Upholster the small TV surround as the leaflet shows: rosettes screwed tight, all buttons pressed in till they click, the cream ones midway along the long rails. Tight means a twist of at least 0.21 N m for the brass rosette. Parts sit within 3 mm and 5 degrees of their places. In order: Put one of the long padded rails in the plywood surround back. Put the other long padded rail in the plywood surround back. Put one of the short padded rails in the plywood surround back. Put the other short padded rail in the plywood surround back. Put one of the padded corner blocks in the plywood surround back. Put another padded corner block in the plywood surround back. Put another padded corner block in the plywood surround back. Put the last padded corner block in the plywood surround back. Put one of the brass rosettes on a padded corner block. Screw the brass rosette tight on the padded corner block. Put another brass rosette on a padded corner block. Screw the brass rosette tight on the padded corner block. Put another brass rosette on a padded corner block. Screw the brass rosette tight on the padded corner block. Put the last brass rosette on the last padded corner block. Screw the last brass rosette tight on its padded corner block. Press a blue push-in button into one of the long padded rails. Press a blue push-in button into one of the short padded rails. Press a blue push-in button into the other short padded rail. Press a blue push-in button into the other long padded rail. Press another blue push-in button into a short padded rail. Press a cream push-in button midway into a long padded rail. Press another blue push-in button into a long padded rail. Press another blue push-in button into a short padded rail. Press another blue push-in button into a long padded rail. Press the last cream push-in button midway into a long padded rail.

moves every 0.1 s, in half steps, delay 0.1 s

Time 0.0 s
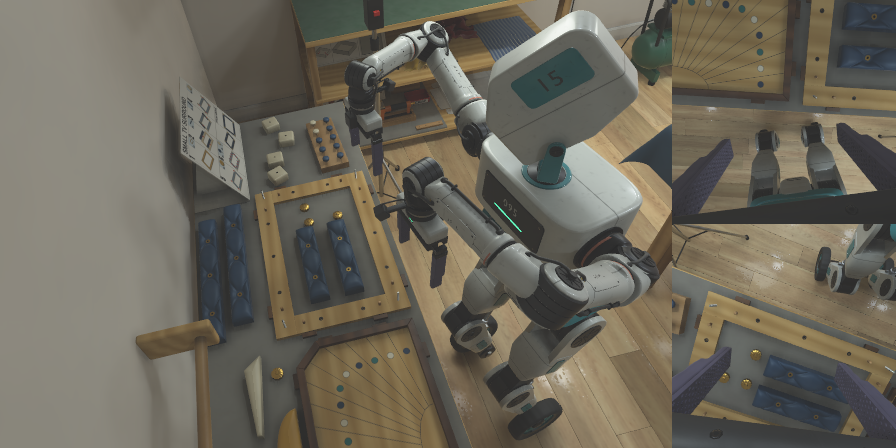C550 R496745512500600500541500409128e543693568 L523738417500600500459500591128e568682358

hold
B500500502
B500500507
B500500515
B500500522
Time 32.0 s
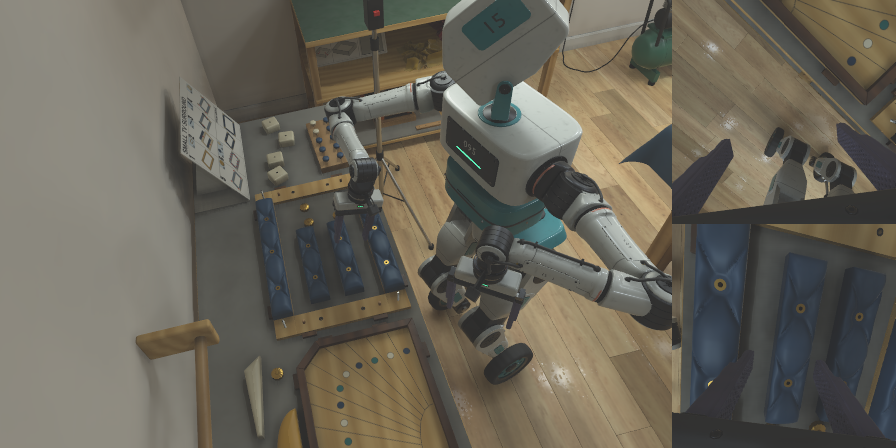C550 R478796478477597495405477479074e479739555 L557771401500600500410500544128e626714372

R488526493
R498510499
hold
hold
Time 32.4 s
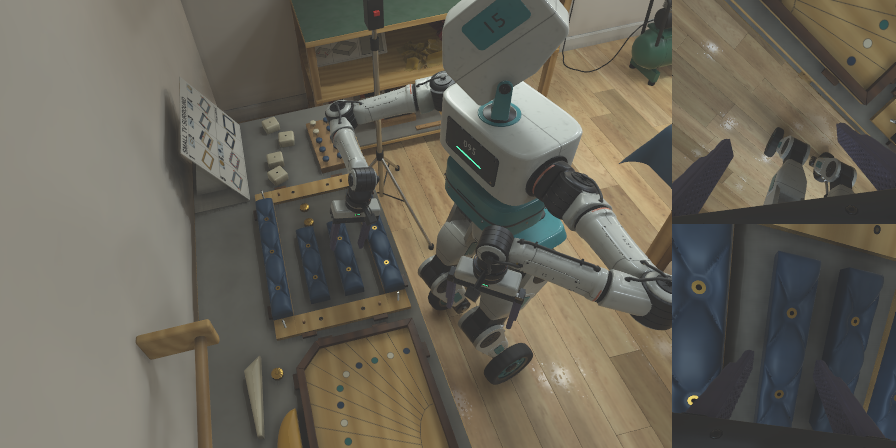C550 R477799478476597495405475479074e479741555 L557771401500600500410500544128e626714372

R495524497
R491546496
R489546497
R491534498
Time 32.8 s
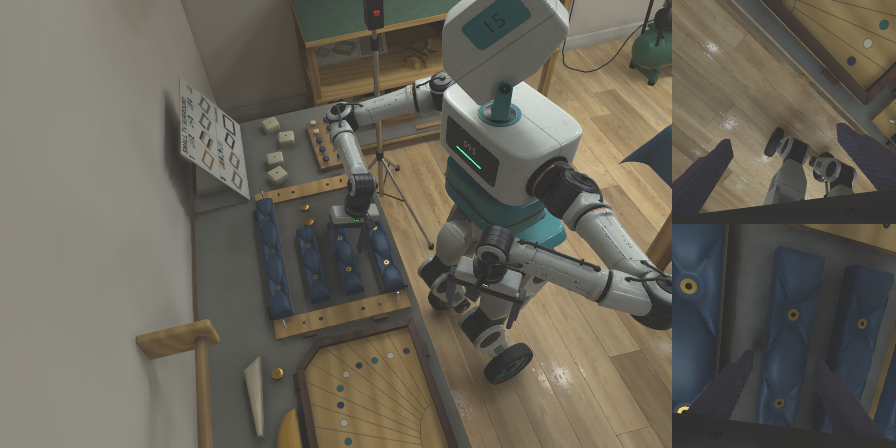C550 R475807477476597495405475479074e480744555 L557771401500600500410500544128e626714372

R496518499
hold
hold
R500500500500500500460
R500500500500500500460
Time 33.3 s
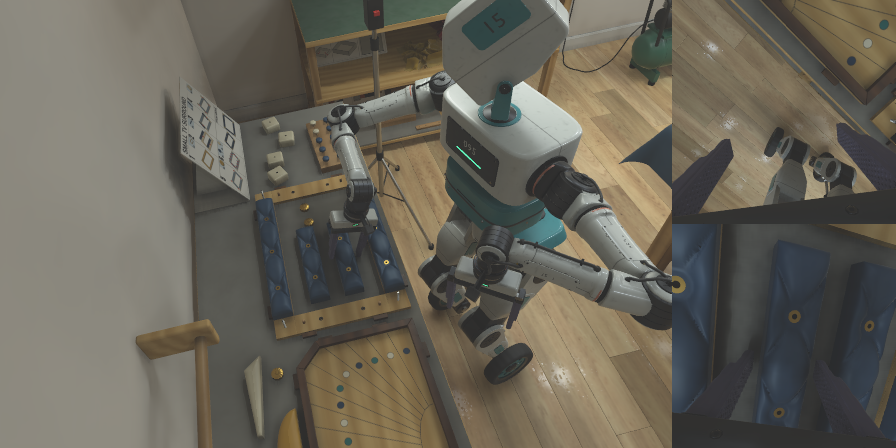C550 R475809477476597495405475479074e480745555 L557771401500600500410500544128e626714372

R500500500500500500460
hold
R500500500500500500460
R500500500500500500490
R500500500500500500490
R500500500500500500490
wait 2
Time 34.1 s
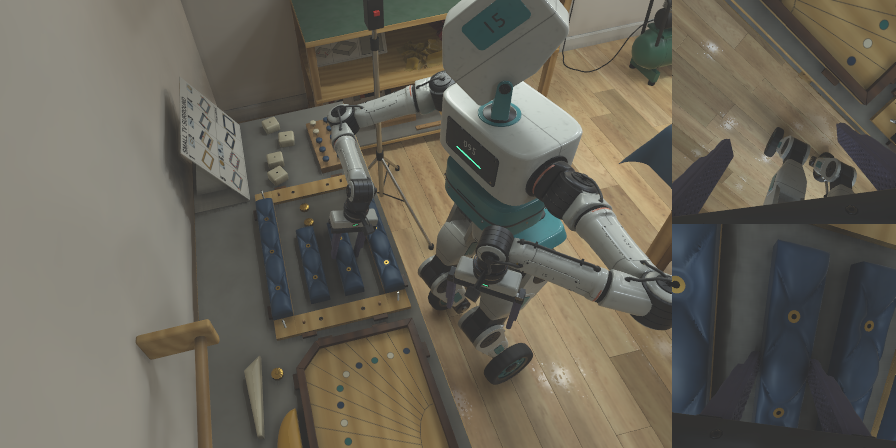C550 R475809477475597495405475479058e480745555 L557771401500600500410500544128e626714372

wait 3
R509468502
R515436502499498498500
R515426496501488498500
R514438490503474497500
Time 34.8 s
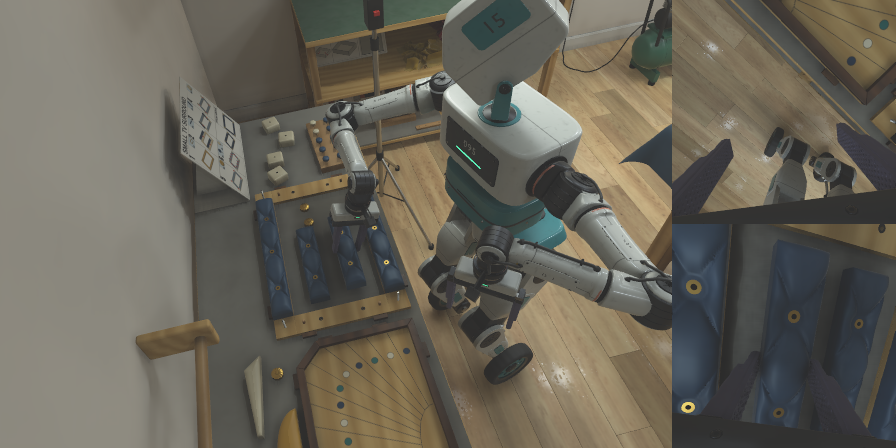C550 R477798477477597494406476475059e479740555 L557771401500600500410500544128e626714372

R506458484503466497500
R502476483503464495500
R499486482503464495500
R497492480501464498500
